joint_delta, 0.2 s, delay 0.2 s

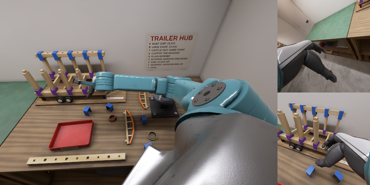R joints 39 49 -42 110 16 -75 110, 569 -296 127, 47 33 -82, 60 -80 2, 50, tips 15 15 124, 21 80 125, 3 79 125. L joints 51 75 -32 117 65 -77 35, 471 378 241, 0 0 -100, -100 0 0, 96, tips 15 12 123, 21 -106 124, 4 -106 125. Torso joints 362. Base. Head -54 44. Camera 98 -67 563, 42 -59 -69, -81 -58 0

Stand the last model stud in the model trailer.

R440519496643458409562499t500500500i500500500m500501500 L500500500500499500500500 B500500500
